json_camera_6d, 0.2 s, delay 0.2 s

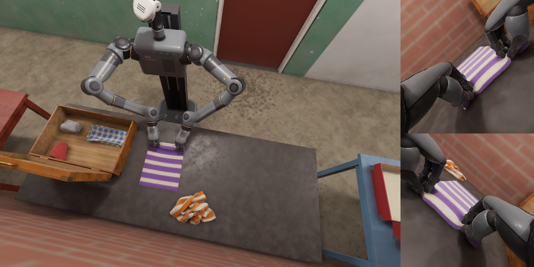R -291 68 1283, 0 64 77, 7 77 -64, 1, tips 18 38 123, 24 55 125, 6 56 124, -13 51 122. L -145 85 1280, -14 64 76, 34 -69 64, 0, tips 18 -37 124, 24 -52 125, 6 -55 125, -13 -49 121. Base. Camera 1999, 3 -39 -92
{"right": {"position": [-0.291, 0.068, 1.283], "rotation": [0.998, -0.055, 0.041, 0.069, 0.767, -0.638], "gripper": 0.001, "thumb": [0.018, 0.038, 0.123], "index": [0.024, 0.055, 0.125], "middle": [0.006, 0.056, 0.124], "ring": [-0.013, 0.051, 0.122]}, "left": {"position": [-0.145, 0.085, 1.280], "rotation": [-0.931, -0.345, 0.119, 0.337, -0.687, 0.644], "gripper": 0.000, "thumb": [0.018, -0.037, 0.124], "index": [0.024, -0.052, 0.125], "middle": [0.006, -0.055, 0.125], "ring": [-0.013, -0.049, 0.121]}, "base": [0.000, 0.000, 0.000]}

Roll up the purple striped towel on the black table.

{"right": {"position": [-0.287, 0.033, 1.294], "rotation": [0.998, -0.052, 0.041, 0.066, 0.773, -0.631], "gripper": 0.000, "thumb": [0.023, 0.076, 0.102], "index": [0.022, 0.028, 0.111], "middle": [0.006, 0.043, 0.118], "ring": [-0.013, 0.047, 0.121]}, "left": {"position": [-0.137, 0.050, 1.292], "rotation": [-0.932, -0.342, 0.118, 0.336, -0.693, 0.638], "gripper": 0.000, "thumb": [0.023, -0.078, 0.100], "index": [0.022, -0.027, 0.112], "middle": [0.006, -0.039, 0.118], "ring": [-0.013, -0.048, 0.121]}, "base": [0.000, 0.000, 0.000]}
